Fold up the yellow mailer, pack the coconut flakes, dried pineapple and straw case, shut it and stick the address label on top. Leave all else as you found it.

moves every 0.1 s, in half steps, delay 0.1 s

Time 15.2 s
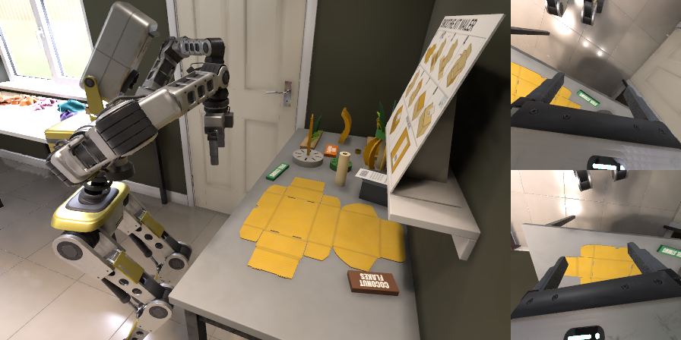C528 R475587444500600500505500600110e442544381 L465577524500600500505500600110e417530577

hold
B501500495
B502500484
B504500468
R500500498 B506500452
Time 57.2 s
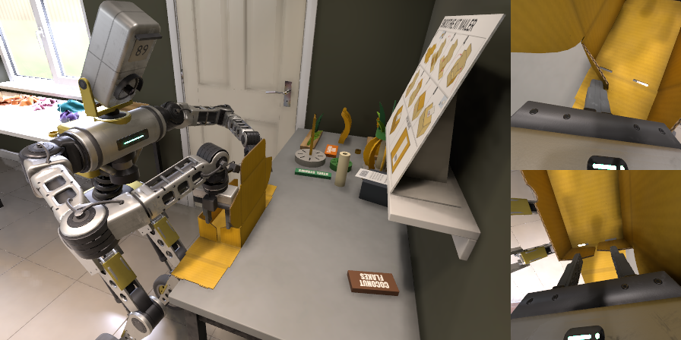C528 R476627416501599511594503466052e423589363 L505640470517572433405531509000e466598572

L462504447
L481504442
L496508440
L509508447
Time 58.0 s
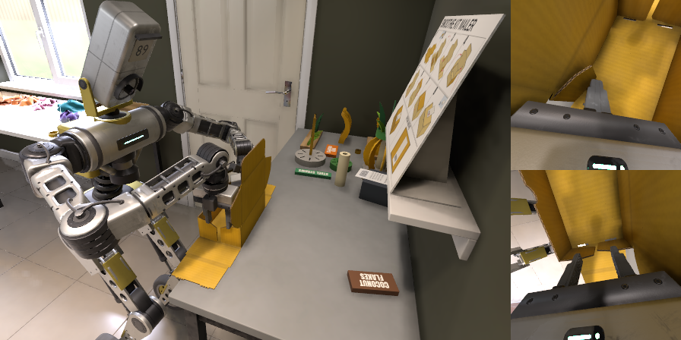C528 R476627416502599511594502466052e423589363 L500641452517573433405531510000e474613558

L493468531
L488452545
L486450548
L486450548
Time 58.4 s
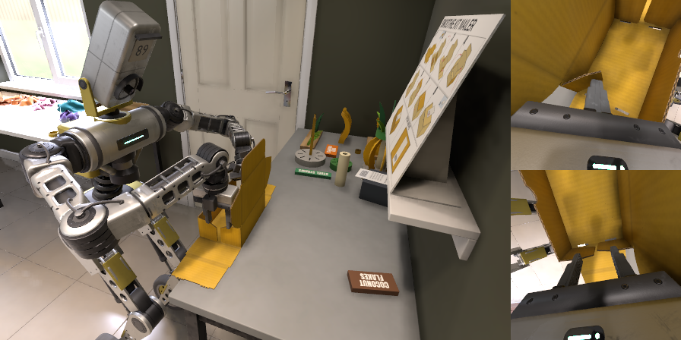C528 R476627416502599511594502466052e423589363 L499634459517572433405531509000e472608563

L484450548
L488460536
L495482517
hold
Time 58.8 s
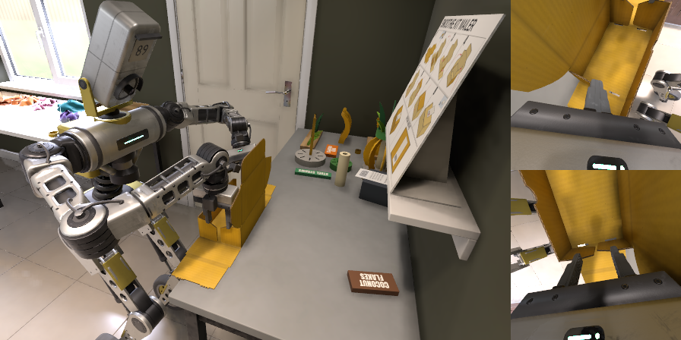C528 R476627416502599511594502466052e423589363 L495625467517572433405531509000e466594573

hold
hold
hold
hold
L504502499
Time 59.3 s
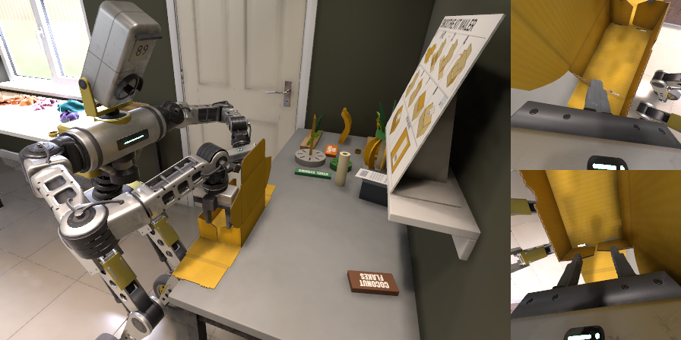C528 R476627416502599511594502466052e423589363 L495625467517572433405531510000e466594573

hold
hold
hold
L493508543508512515500
L485514587513524529500
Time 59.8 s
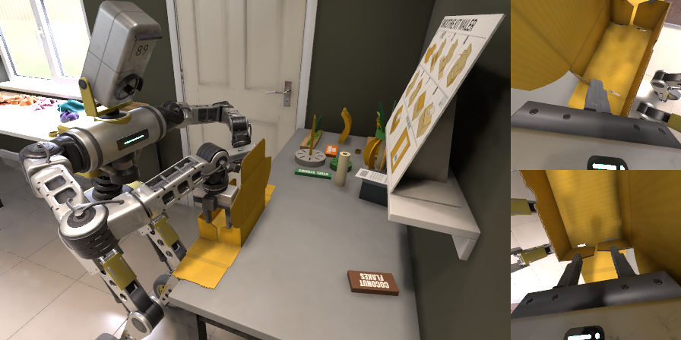C528 R476627416502599511594502466052e423589363 L496625467517572433405531510000e467595573

L477514604513528533500
L465518600511528532500
L446528580506520523500
L431540551
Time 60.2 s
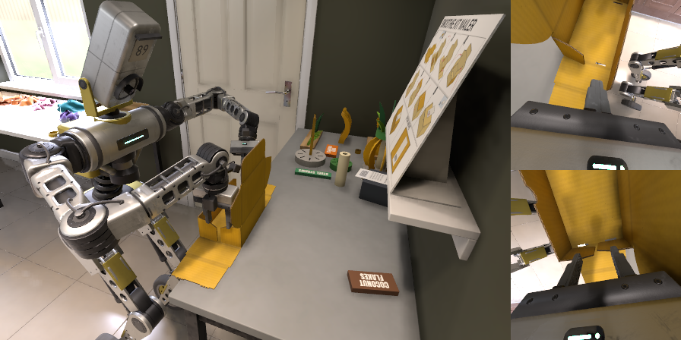C528 R476627416502599511594502466052e423589363 L490628487489579440405508529000e457578580

L436544508502502502500
L459544467
L492536448
L523524449
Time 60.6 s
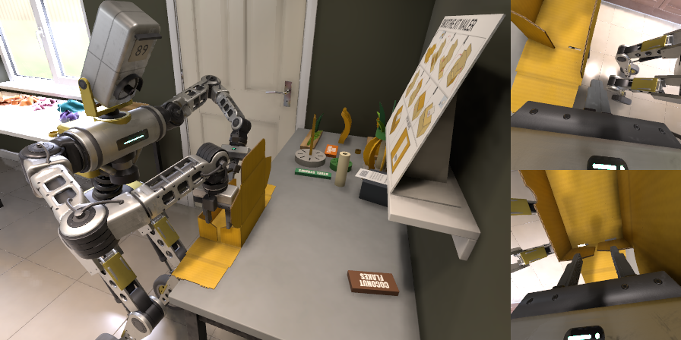C528 R476627416502599511594502466052e423589363 L478637490483579441406504533000e453570581

L546514453
L557508451e544604465
L550502442
L534500431
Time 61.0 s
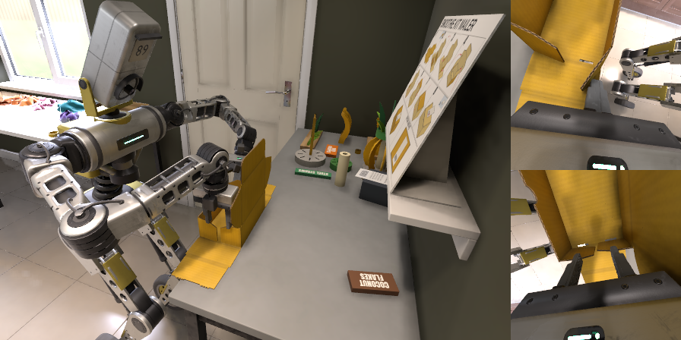C528 R476627416502599511594502466052e423589363 L487640478482579441406504533000e465596573

L512502431
L494504438
L477506445
L465508454
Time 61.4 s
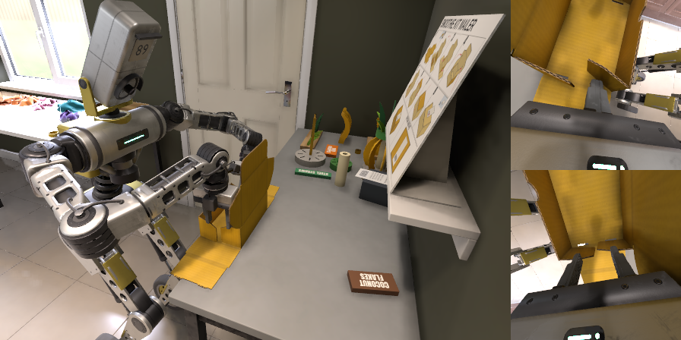C528 R476627416502599511594502465052e423589363 L489640466483579441406504533000e471606564

L463508467
L469504481
L481502491
L492502499
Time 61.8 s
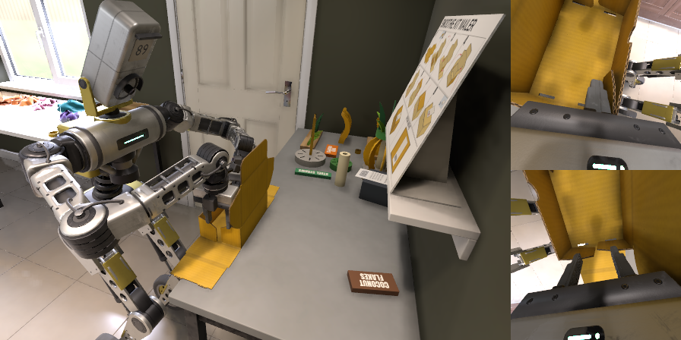C528 R476627416502599511594502466052e423589363 L482641458483579441406504533000e473610560

L503480517
L511448540
L517426556
L518424560
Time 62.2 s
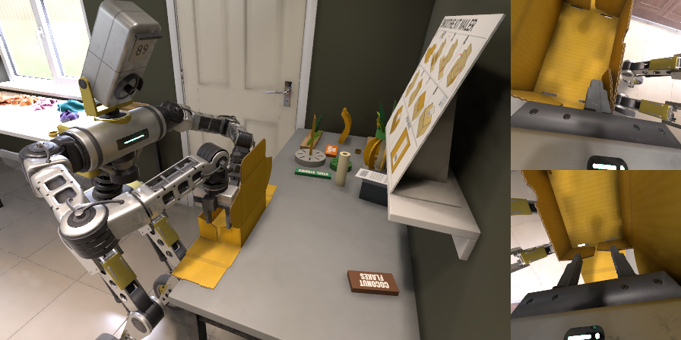C528 R476627417502599511594502466052e423589363 L482636462483579441406504533000e472606563

L522444564500518486500
L523472571502542464510
L526496575503560448507
L526508577502568440508
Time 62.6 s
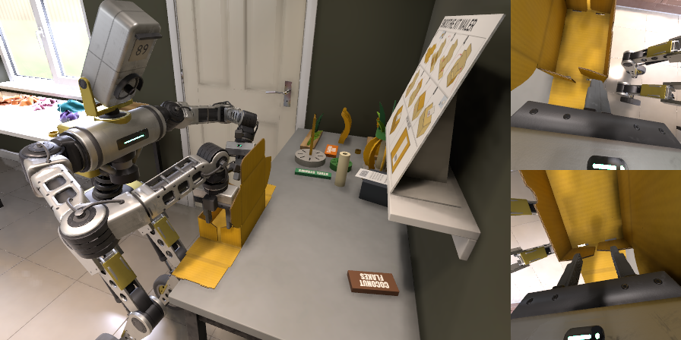C528 R477627417502599511594502466052e423589363 L486625476485581444412515545000e467593573

L528514576503572436500
L528518574503574436500
L529526572497570445500e444418519
L527538569490564460500e453454516
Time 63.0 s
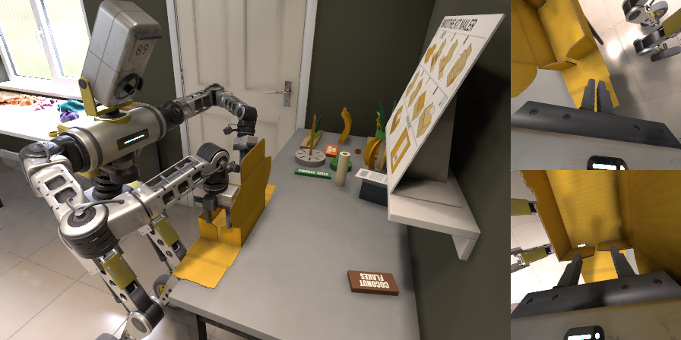C528 R477627417502599512594502466052e423589363 L492627493496587450460545580006e455574581

L529546568487560467494e467486513
L527554567485562467500
L522560552487556469500
L511568518493534481500
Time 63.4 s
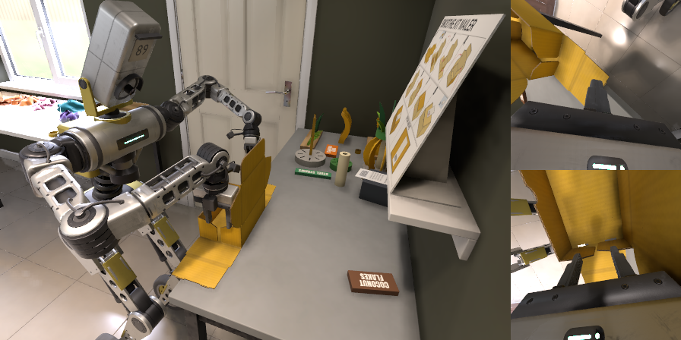C528 R476627417502599512594502466052e423589363 L498638509495582443517557580000e448569583

L499574484499514492500
L488574462500504498500
L487558459
L492530474
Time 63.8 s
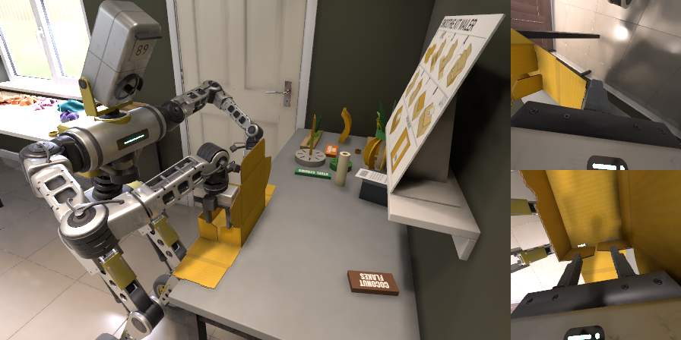C528 R476627417502599511594502466052e423589363 L497653505494581442529557576000e454576582

hold
hold
L499470492
L496440485
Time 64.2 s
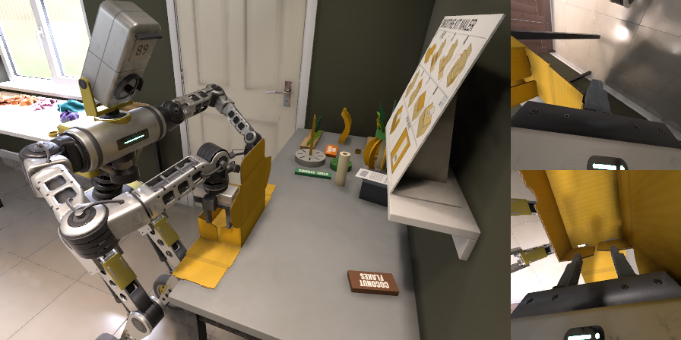C528 R476627417502599511594502466052e423589363 L496654503494581442529557577000e455577582

L499424482
L504426478500500500528
L507428473
L508432467500502502540
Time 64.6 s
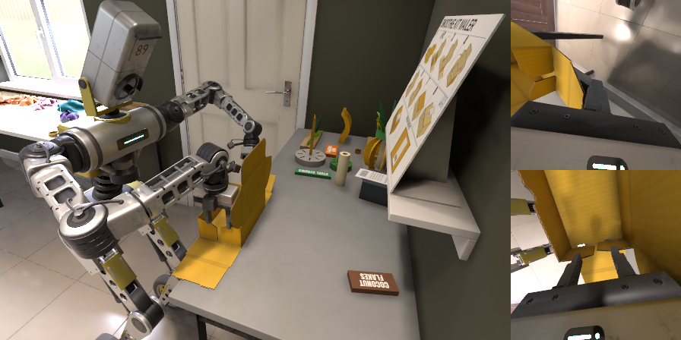C528 R477627416502599511594502465053e423589363 L496639499494581442529557577015e453574582

R498520502 L512442455501504504540
L515452446503504507540
L513464435503506509518
L510474429503506509500
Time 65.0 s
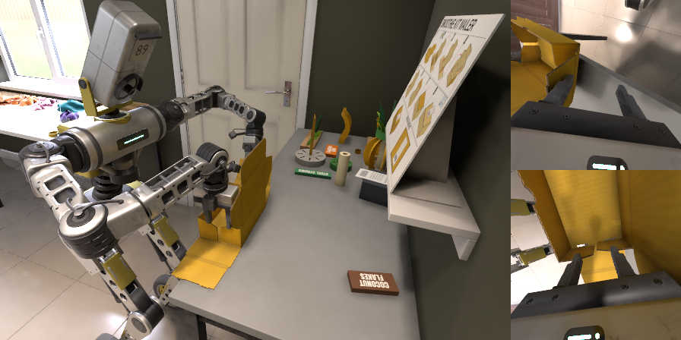C528 R477627416502599511594502465052e423589363 L498627490490582443529557577084e462585577

L502488425503504507500
L494498426501502504500
L489510435502502502500e540528456
L485520445500500502489
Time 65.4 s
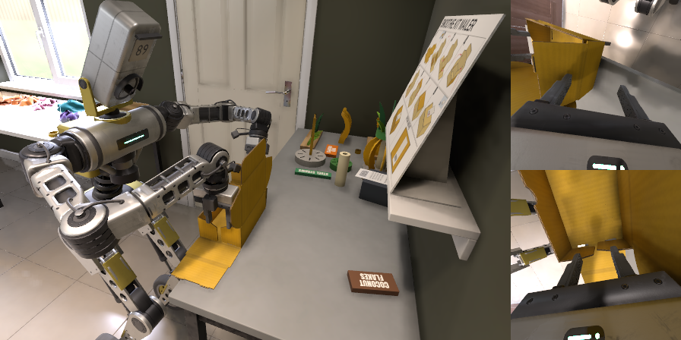C528 R477627417502599511594502465053e423589363 L498624475485582445529557577085e474595566

L484522451500500500500
L483522455502500500481
L485512457511500496500
L486508463522500491496
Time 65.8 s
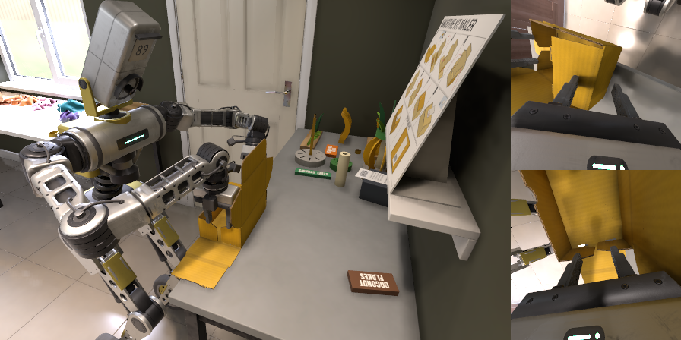C528 R477627416502599511594502465053e423589363 L495628465485583446529556577060e479599559

L492510476531500487500
L498516489537498486494
L501520496541498485500
L501522496541500483493
